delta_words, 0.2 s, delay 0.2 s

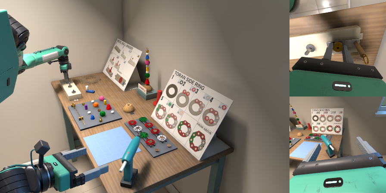R -151 477 528, 74 19 64, 67 -12 -73, 110. L -556 679 1580, 2 100 1, -18 0 98, 28. Base. Camera 742, 0 46 89, 100 0 0

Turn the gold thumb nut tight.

R right 0 tipaway 0 L left 3 down 1 near 2 tipaway 1 cw 51 tipleft 1 close 8 B500500500
